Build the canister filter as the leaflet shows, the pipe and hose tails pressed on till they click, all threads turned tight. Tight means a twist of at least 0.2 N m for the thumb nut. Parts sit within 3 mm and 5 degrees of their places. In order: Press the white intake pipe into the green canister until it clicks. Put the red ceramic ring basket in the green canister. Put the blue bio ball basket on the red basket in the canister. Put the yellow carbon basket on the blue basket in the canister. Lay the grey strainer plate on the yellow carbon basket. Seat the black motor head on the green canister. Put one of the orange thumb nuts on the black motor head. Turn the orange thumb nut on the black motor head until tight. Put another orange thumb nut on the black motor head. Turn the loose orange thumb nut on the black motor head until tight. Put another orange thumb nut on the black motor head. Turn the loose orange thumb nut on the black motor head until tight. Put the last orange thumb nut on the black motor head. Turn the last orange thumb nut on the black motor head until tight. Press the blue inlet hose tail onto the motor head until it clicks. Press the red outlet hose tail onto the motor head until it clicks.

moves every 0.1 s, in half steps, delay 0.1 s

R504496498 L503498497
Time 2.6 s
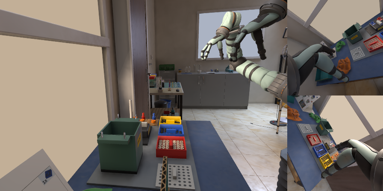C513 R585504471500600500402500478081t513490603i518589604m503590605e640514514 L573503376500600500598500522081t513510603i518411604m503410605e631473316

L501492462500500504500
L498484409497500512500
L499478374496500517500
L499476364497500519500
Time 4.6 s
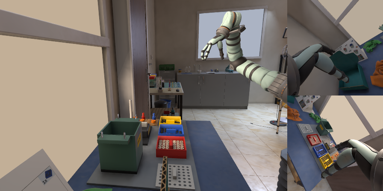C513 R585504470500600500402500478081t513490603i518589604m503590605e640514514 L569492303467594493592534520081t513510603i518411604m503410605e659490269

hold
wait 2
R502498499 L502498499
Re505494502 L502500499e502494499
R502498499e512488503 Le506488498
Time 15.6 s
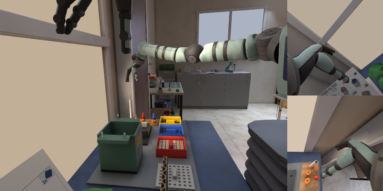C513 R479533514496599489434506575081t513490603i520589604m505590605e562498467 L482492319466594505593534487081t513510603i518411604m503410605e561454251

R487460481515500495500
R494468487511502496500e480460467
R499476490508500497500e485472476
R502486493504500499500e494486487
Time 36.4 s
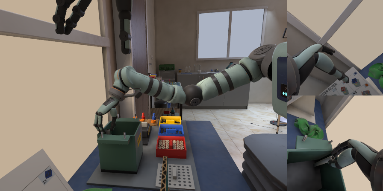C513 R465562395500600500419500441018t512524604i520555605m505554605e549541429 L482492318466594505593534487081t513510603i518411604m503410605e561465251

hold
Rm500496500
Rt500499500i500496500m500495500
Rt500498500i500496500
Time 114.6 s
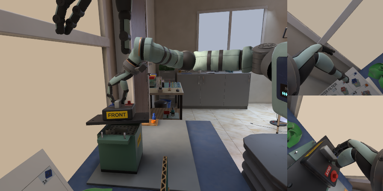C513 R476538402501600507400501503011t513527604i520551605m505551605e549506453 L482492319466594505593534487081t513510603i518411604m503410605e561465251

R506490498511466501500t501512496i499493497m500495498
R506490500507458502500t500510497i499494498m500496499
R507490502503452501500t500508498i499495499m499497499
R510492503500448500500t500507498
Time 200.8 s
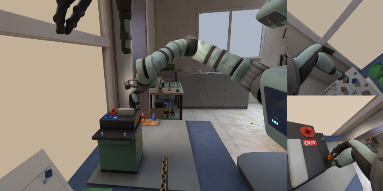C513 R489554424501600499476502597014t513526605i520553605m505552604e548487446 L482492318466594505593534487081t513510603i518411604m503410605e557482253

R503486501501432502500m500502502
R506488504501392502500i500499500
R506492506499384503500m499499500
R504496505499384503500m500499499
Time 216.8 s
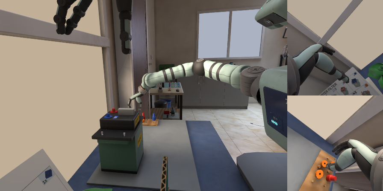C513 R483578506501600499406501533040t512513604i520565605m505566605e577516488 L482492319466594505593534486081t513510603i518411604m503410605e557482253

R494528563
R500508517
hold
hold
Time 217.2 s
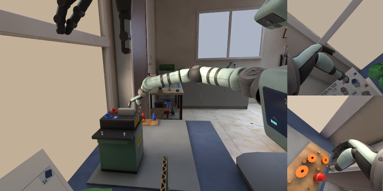C513 R482584518500600499405500532040t512513604i520565605m505566605e572525486 L482492319466594505593534486081t513510603i518411604m503410605e557482253

hold
hold
hold
R501496496
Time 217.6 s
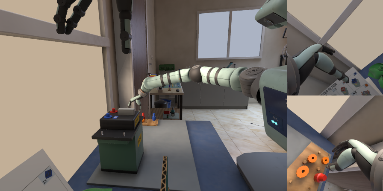C513 R482583518500600500405500532040t512513604i520565605m505566605e572525486 L482492319466594505593534486081t513510603i518411604m503410605e557482253

hold
hold
hold
R501522497
R501546497
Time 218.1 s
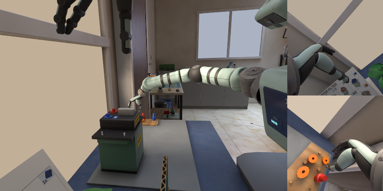C513 R482583517500600500405500532040t512513604i520565605m505566605e572525486 L482492319466594505593534486081t513510603i518411604m503410605e557482253

R501548497
R504538499
R503520497
hold
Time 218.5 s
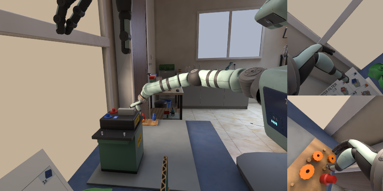C513 R481594517500600499405500532040t512513604i520565605m505566605e570531485 L482492319466594505593534486081t513510603i518411604m503410605e557482253

hold
Rt501499501
Rt501502501i500497500m500497500
Rt501504501i500495500m500495500
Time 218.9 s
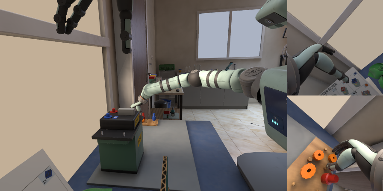C513 R482594517500600499405500532040t512514604i520565605m505566605e570531485 L482492319466594505593534487081t513510603i518411604m503410605e557482253

Rt501505500
Rt501505500i500495500m500495500
Rt501505500i500495500m500495500
Rt501505500i500495500m500495500
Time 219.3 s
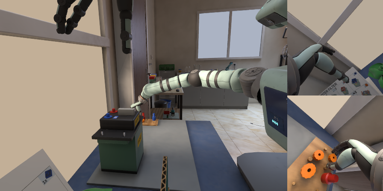C513 R482594517500600499405500532033t512515605i520560605m505561605e570531485 L482492319466594505593534487081t513510603i518411604m503410605e557482253

Rt501506500i500495500m500495500
Ri500495500m500495500
Rt501507500i500495500m500495500
Rt501508500i500495500m500495500
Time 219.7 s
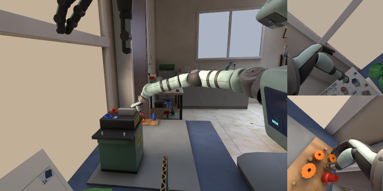C513 R482594517500600499405501532027t512516605i520554605m505555605e570531485 L482492319466594505593534487081t513510603i518411604m503410605e557482253

Rt501509499i500495500m500495500
Rt500502499i500495500m501500500
Rt501507498i499498499m500498498
Rt501515496i499495498m500494497
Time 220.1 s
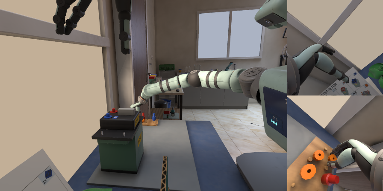C513 R481594517500600499405500532019t512519605i520550606m505552606e570531485 L482492319467594505593534486081t513510603i518411604m503410605e557482253

Rt502523494i498492497m499490496
Rt502520495
R503490497i498492497
R502464493502498499500
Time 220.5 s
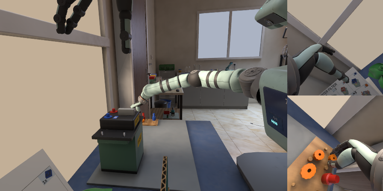C513 R481595517500600500405500532017t513522604i520550606m505552605e570531485 L482492319466594505593534487081t513510603i518411604m503410605e557482253

R500436481502496499500i498491496
R495426442500488500500e510454505
R491426406500480500500t502520493m500490495e511450502
R489428389500478500500t502521493m500489495e506458500
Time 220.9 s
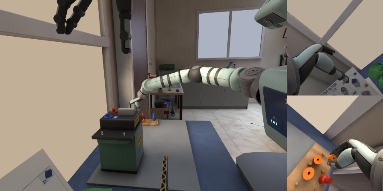C513 R480582509500600500403500526017t513522605i520550605m505552605e574521487 L482491319466594505593534487081t513510603i518411604m503410605e557482253

R488430386500476500500i499491497e496464495
R486430384498476501500t501521493
R486428384497476499500
R488430384499476498500
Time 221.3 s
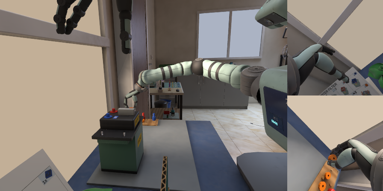C513 R477569487499600501401499511016t513522605i520550605m505552605e574514486 L482492319466594505593534487081t513510603i518411604m503410605e557482253

R488428384500476500500
R488428384498474501500
R488430386497474499500e462474469
R486430386499476498500e457472462
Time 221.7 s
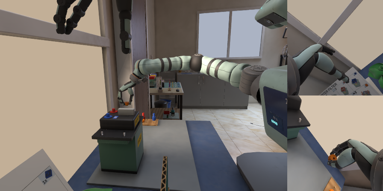C513 R474554462500600501400500492016t513522604i520550605m505552605e569509482 L482492319466594505593534487081t513510603i518411604m503410605e557482253

R486430386500478500500e455474454
R487432388498476501500e453474450
R487432388498474501500
R488438384500472500500
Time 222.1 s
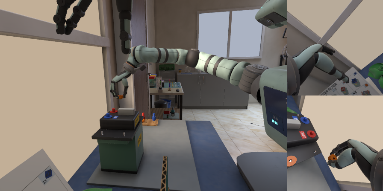C513 R471539437500600500404500474016t513522604i520550605m505552605e560502473 L482492319466594505593534487081t513510603i518411604m503410605e557482253

R488452379500466500500
R488484379498454501500
R487518382498440501500
R487552394500434500500
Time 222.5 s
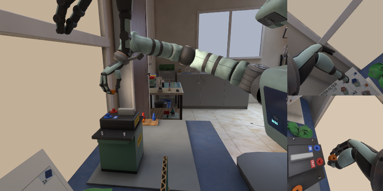C513 R467530411501600501414501448016t513522604i520550605m505552605e549501459 L482492319466594505593534487081t513510603i518411604m503410605e557482253

R490576408498430501500
R490584417498430501500
R493580424499434503500
R498550452499460503500
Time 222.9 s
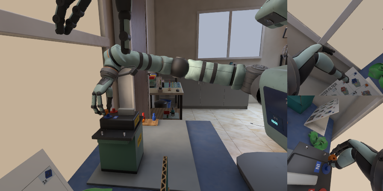C513 R464548387501600501458501409016t513522604i520550605m505552605e535517436 L482492319466594505593534487081t513510603i518411604m503410605e557482253

R503516484501486502500
R505498502501498502500
hold
hold
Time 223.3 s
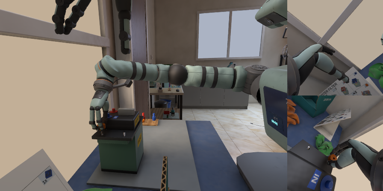C513 R463552382500600501469501405016t513522604i520550605m505552605e535519433 L482492318466594505593534487081t513510603i518411604m503410605e557482253

hold
R503496503
R506496506
hold
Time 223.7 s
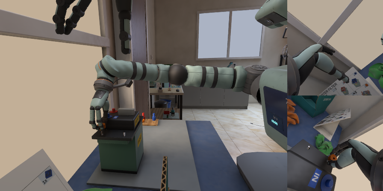C513 R463552383500600501469500405016t513522604i520550605m505552605e535519434 L482492319467594505593534487081t513510603i518411604m503410605e557482253

hold
hold
hold
R502500499
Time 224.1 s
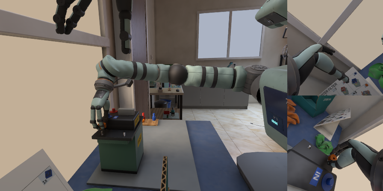C513 R464552383500600500469500405016t513522604i520550605m505552605e535519435 L482492319466594505593534487081t513510603i518411604m503410605e557482253

R499504498
R500508500
R503510501
R504510501
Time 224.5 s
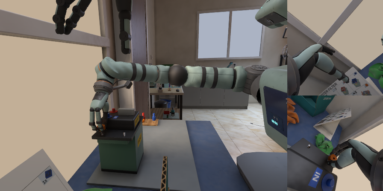C513 R463554383500600500469500405016t513522604i520550605m505552605e535520433 L482492319466594505593534487081t513510603i518411604m503410605e557482253

R504510501
R504506501
hold
hold
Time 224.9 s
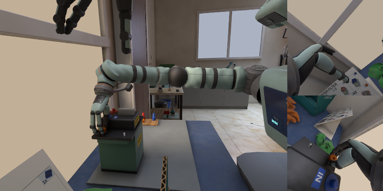C513 R463556383500600500469500405016t513522605i520550605m505552605e535521434 L482492319466594505593534487081t513510603i518411604m503410605e557482253

R501498502500538500500e509484533
R501498502500576500500
R503498503500588500500
R501498502498588501500
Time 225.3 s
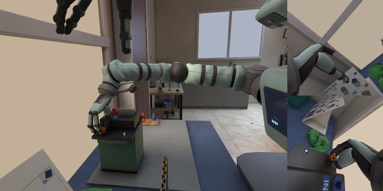C513 R463556383500600501437501422016t512522604i520549605m505552605e537517441 L482492319466594505593534487081t513510603i518411604m503410605e557482253

R501498502498588501500
R503498503500588500500
R503498503502588499500
R503498503500588500500e498452433
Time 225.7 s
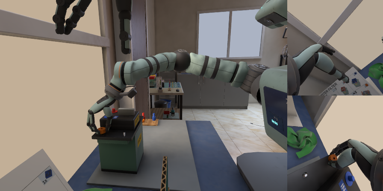C513 R463556383501600500402501478016t511522604i521549605m505553605e539505441 L482492318466594505593534487081t513510603i518411604m503410605e557482253

R503498503501588502500
R504498505503588501500t503520494i498490496m500487494
R504498505502588499500
R505498502502582499500
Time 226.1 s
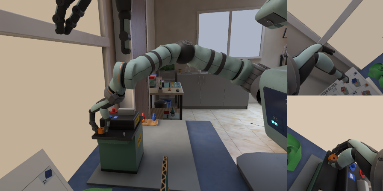C513 R462556383500600500410500543016t512522604i521549605m506553605e539496425 L482492318466594505593534487081t513510603i518411604m503410605e557482253

R507498502502552499500
R507498502500518500500
hold
hold
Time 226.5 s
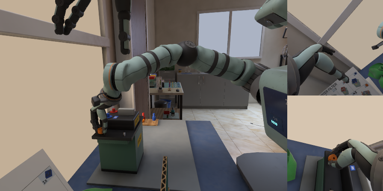C513 R462556383500600500427500569016t511522604i521549605m506553605e538498414 L482492319467594505593534487081t513510603i518411604m503410605e557482253

Rt503515496i498493497m499491496
R509498501500496500500t501505499i499498499m499497499
R509498501499492498500t500499500i500501500m500501500
R507496502499488498500t499498500m500501500
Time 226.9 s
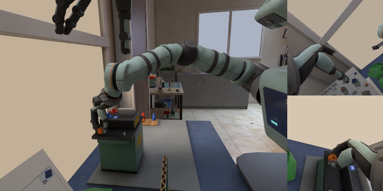C513 R462556383499600500426499567018t512522604i521551605m506554606e539497414 L482492318466594505593534487081t513510603i518411604m503410605e557482253

R509488501500476500500t499498500i500501500m500501500
R508482499500462500500t499497500i500501500m500502500
R506478500499450498500t500495500i499506499m500505499
R504478501499448498500t501497500i499507499m500505499e505494545
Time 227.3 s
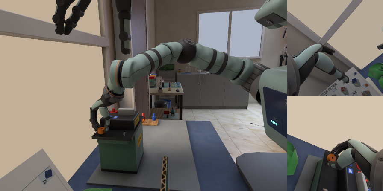C513 R463554383500600500413499550024t512519604i522554606m506557606e539495420 L482492319466594505593534487081t513510603i518411604m503410605e557482253

R505484502500468500500t501499500i498507499m499504499e504498530
Rt501501500i499504500m499501500e501502510
R503498501500498500500i499501500
hold
